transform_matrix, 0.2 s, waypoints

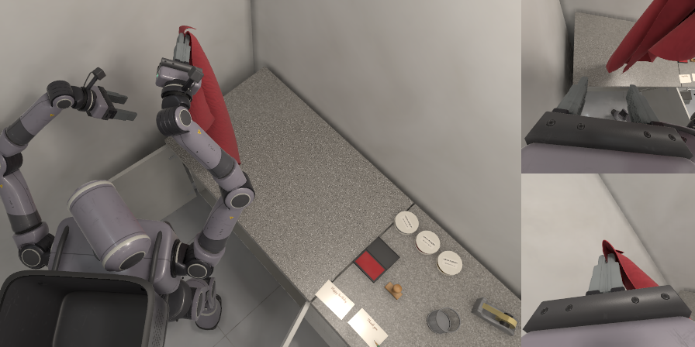R 463 -234 1699, 100 2 8, 6 -89 -45, 3. L 468 0 1376, 31 -58 -76, -82 -57 10, 66. Camera -214 -472 2509, 39 4 -92, 6 -100 -1
right matrix: -0.061 0.059 0.996 0.463 -0.456 -0.890 0.025 -0.234 0.888 -0.453 0.081 1.699; gripper: 0.003
left matrix: 0.488 -0.817 0.307 0.468 -0.587 -0.568 -0.577 0.000 0.646 0.101 -0.757 1.376; gripper: 0.066

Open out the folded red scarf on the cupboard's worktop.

right matrix: -0.061 0.059 0.996 0.463 -0.455 -0.890 0.025 -0.235 0.888 -0.452 0.081 1.693; gripper: 0.000
left matrix: 0.457 -0.837 0.300 0.498 -0.656 -0.545 -0.522 -0.035 0.600 0.042 -0.799 1.378; gripper: 0.061
